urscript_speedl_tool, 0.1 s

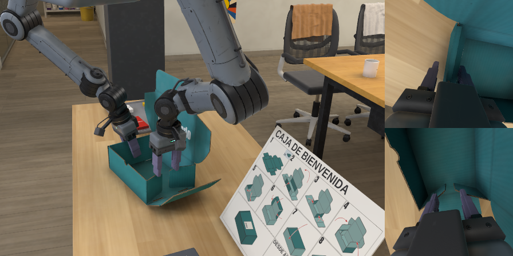R -66 619 1063, -6 99 8, 82 0 57, 51. L -192 660 1252, 24 96 14, 56 -2 -83, 47. Base. Camera 706, 1 42 91, 100 -2 0

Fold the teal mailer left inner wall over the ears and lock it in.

speedl(in_tool([0.000, 0.000, 0.000, 0.00, 0.00, 0.00]), a=5) # right
rq_move(115) # right
speedl(in_tool([-0.003, -0.046, 0.043, 0.28, 0.25, -0.03]), a=5) # left
rq_move(166) # left
set_base([0.000, 0.000, 0.00])
